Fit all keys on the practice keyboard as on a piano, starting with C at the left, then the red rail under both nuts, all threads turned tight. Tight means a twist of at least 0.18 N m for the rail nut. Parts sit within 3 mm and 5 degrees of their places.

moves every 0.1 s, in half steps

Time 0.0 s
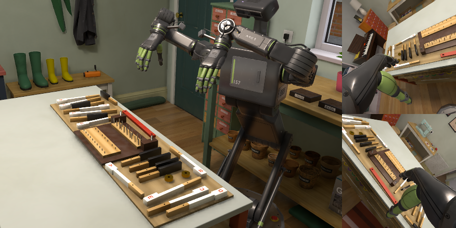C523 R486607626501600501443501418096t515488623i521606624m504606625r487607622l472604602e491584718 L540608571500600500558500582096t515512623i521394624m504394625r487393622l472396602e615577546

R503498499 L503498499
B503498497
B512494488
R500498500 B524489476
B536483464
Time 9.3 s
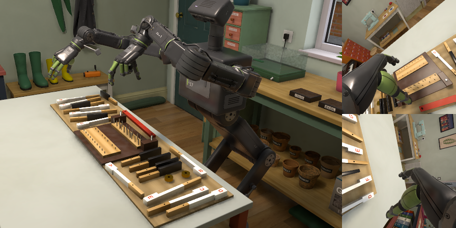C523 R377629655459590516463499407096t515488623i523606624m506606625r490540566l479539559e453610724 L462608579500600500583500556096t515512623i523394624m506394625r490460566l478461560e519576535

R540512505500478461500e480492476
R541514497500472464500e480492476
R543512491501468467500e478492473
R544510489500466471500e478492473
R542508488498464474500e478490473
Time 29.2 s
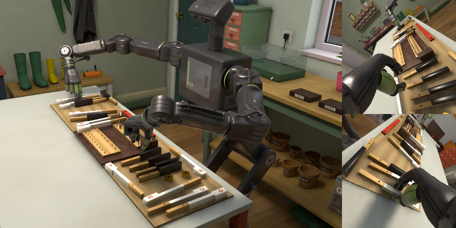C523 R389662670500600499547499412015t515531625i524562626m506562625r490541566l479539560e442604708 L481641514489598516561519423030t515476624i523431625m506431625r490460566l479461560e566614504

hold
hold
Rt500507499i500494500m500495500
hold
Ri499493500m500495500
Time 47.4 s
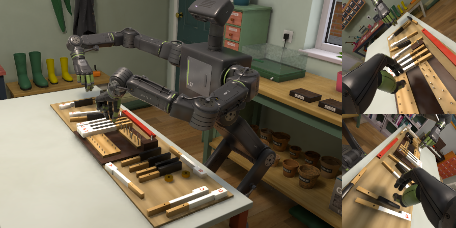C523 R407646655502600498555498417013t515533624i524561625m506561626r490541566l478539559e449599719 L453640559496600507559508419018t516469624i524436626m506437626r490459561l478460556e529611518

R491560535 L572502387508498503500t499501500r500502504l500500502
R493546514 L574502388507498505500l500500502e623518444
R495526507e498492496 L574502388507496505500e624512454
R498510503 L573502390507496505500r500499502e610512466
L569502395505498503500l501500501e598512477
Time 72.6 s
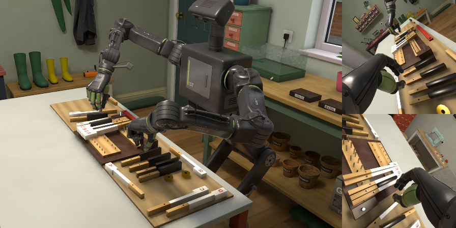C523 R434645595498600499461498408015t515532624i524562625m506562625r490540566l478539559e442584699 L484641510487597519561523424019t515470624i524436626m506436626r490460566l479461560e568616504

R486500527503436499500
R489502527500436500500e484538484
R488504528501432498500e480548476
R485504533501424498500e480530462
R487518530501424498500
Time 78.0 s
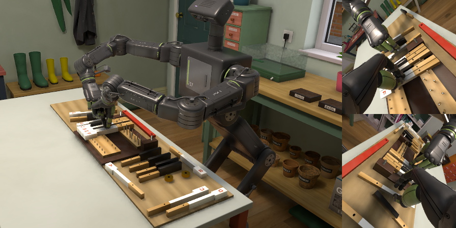C523 R429657606501600499556499417015t515532624i524562625m506562625r490540566l478539559e438603698 L444654575501600500555499417000t514460624i523452625m507450625r490458561l478460555e519615527

hold
hold
L501474503
L503448495502500501500i501496502
L522438464503498502500t500499499i502493502m500498500r500501501l501500501
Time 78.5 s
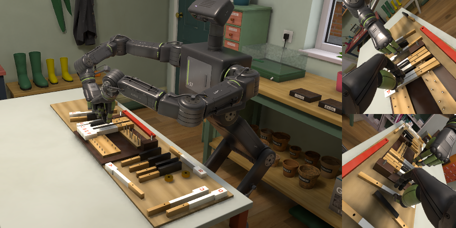C523 R429657606501600499556499417015t515532624i524562625m506562625r490540566l478539559e438603698 L445647573500600500555500417000t514459624i524450626m507450625r490458561l478460555e519613526

L544446428505496503500t500505500i501491501m500492500r500501503l501501502e583488428
L560468405508496506500t500510501i500489500m500489501r500501505l501502503e612502417
L568490394509496504500t500509501i500491500m500491501l500501503
L568502389509496504500i500495499
L567502391509496504500
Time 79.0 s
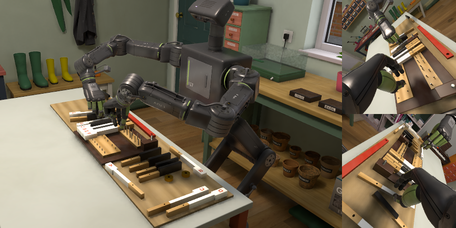C523 R430657606501600499556499417015t515532624i524562625m506562625r490540566l478539559e438604698 L462641545495600508558510419015t514469624i525438626m507439626r490460566l479461559e540613511

L569502392508496506500i499500500l500500501
L568502394508496506500t501500500i499500500e609514468
L564502399508496503500e598506477
L558500409508496503500e581504485
L545502431506498502500
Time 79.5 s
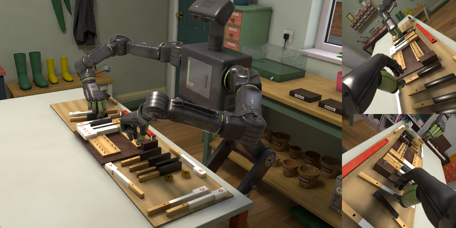C523 R430657606501600499556499417015t515532624i524562625m506562625r490540566l478539559e438604698 L479641518489598516561519423016t515469624i524438625m507438626r490460566l479461559e562615504

L528502456
L512502482
hold
L501500503500498500500
R499502502
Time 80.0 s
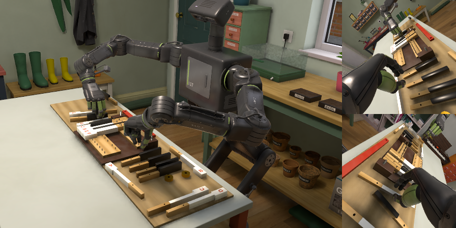C523 R429657606501600499556499417015t515532624i524562625m506562625r490540566l478539559e438604698 L481641514489598516561520423016t515469624i524438625m507438626r490460566l479461560e566615504

L499502504
hold
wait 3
L499500504
hold
hold
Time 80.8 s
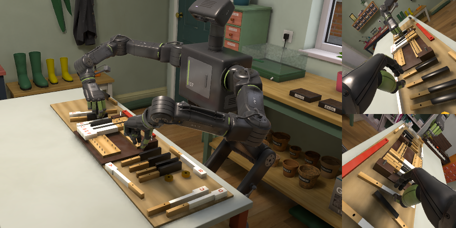C523 R429657606501600499556499417015t515532624i524562625m506562625r490540566l478539559e438604698 L481641514489598516561520423016t515469624i524438625m507438626r490460566l479461560e566615504

R499510502
R499520502
R499526502
R499526502
R499522502
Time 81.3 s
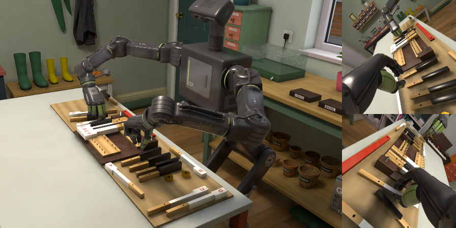C523 R430662606501600500556499417015t515532624i524562625m506562625r490540566l478539559e438605698 L481641514489598516561520423016t515469624i524438625m507438626r490460566l479461560e566615504

R498516503
R498510503
hold
hold
Rt500504500i500495500m500495500
hold
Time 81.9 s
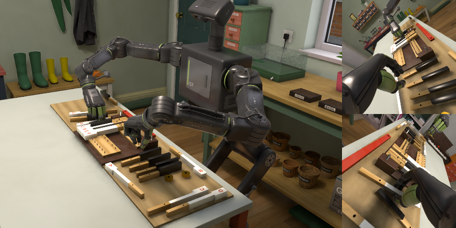C523 R429664606501600499556499417013t515532624i524561626m507561625r490540566l478539559e438606697 L481641514489598516561520423016t515469624i524438625m507438626r490460566l479461560e566615504

Rt500504500i500494500m500495500
Rt500501500i500499500m500499500
Rt501506498i499497499m500498499r500500499
Rt501512496i499495498m499496498r500500497l501500497
Rt501515495i499493497m499494497
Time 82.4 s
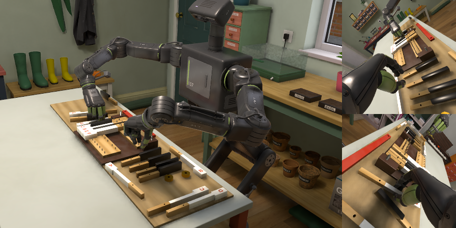C523 R429664606501600499556499417008t515535624i524558626m506558625r490540565l479539559e438606697 L481641514489598516561520423016t515469624i524438625m507438626r490460566l479461560e566615504

Rr500500497
Ri498492498m500493497r500500497l501500498
Ri498493498l500500498
Rr500500497l500500498
Ri499493497l500500498
Rr500501497l500501498
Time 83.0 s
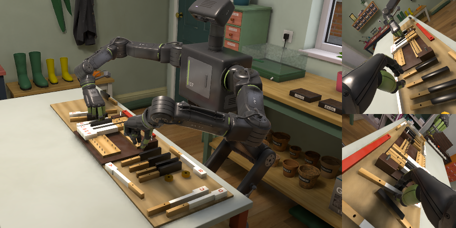C523 R429664606501600499556499417007t515535624i523557626m507557625r490540559l479539554e438606697 L481641514489598516561520423016t515469624i524438625m507438626r490460566l479461560e566615504

R499498502
R499476502e491474470
R501448498r499501498l500501498e494462477
R509420484e492452463
R518406464
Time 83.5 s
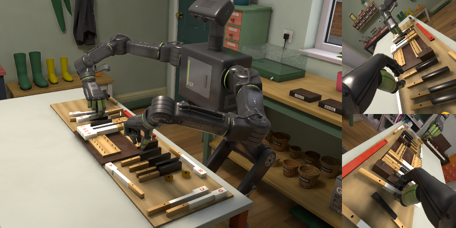C523 R430653604501600499556499417007t515535624i524557625m507557625r490542556l478541551e438601697 L481641514489598516561520423016t515469624i524438625m507438626r490460566l479461560e566615504

R534430433498502499500r500502499
R545466405
R553490391497502498500e484474375
R551500390497502498500e492474371
R547508399497502498500e499480374
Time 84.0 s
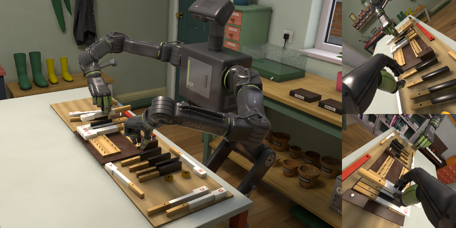C523 R442643579502600498554497416007t515535624i524557625m507557625r490543556l478541551e434596678 L481641514489598516561520423016t515469624i524438625m507438626r490460566l479461560e566615504

R544516414497502498500e505488382
R528530449
R510536482
R500528500
hold
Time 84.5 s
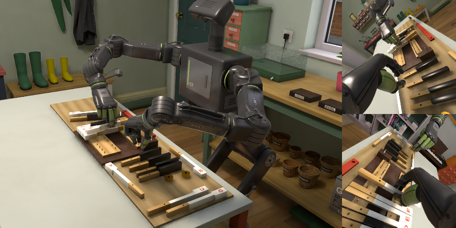C523 R448649566503600497554496416007t515535624i524557625m507557625r490543556l478541551e434598666 L481641514489598516561520423016t515469624i524438625m507438626r490460566l479461560e566615504

hold
hold
R498506503498500503500
R498510503497500505500
R498510506
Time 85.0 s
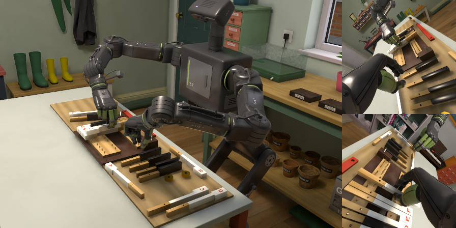C523 R448650566502600496554496416007t515535624i524557625m507557625r490543556l478541551e434598667 L481641514489598516561520423016t515469624i524438625m507438626r490460566l479461560e566615504

R499510504499500502500
R499508502
R499508502t503514496
R498508503
R499508504
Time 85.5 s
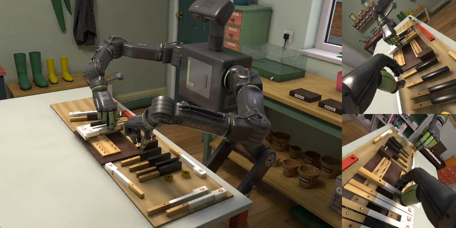C523 R448652566500600495554496416007t515535624i524557625m507558625r490543556l478541551e434599667 L481641514489598516561520423016t515469624i524438625m507438626r490460566l479461560e566615504

R499506504
hold
hold
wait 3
R499500504
hold
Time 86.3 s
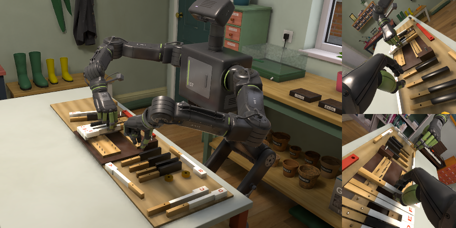C523 R448653566500600495554496416007t515535624i524557625m507558625r490543556l478541551e434599667 L481641514489598516561520423016t515469624i524438625m507438626r490460566l479461560e566615504

hold
hold
R501508503503498499500
R499514502504498498500
R499514502503500495500
R498510503
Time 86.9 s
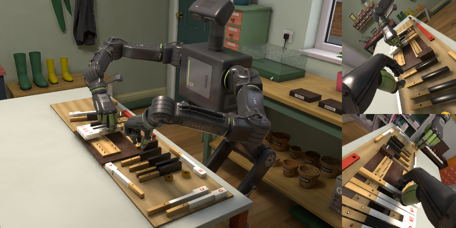C523 R448655566502600498554497416007t515535624i524557625m507558625r490543556l478541551e434600666 L481641514489598516561520423016t515469624i524438625m507438626r490460566l479461560e566615504

hold
hold
hold
Rt500507498i499496499m500496498
Rt499500500i500499500m500499500
Rt500498500i500502500m500502500
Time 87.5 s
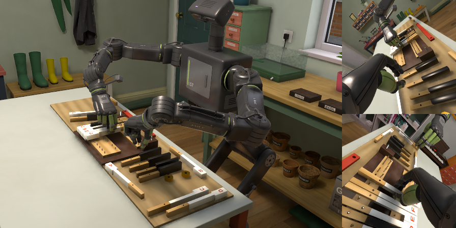C523 R448655566503600498554497416008t515534625i524558626m507558625r490543556l478541551e434601666 L481641514489598516561520423016t515469624i524438625m507438626r490460566l479461560e566615504

Rt500497500i500503500m500504500
Ri500503500
Ri500503500
Rr500499502l501498503
Rr500498506l501498505
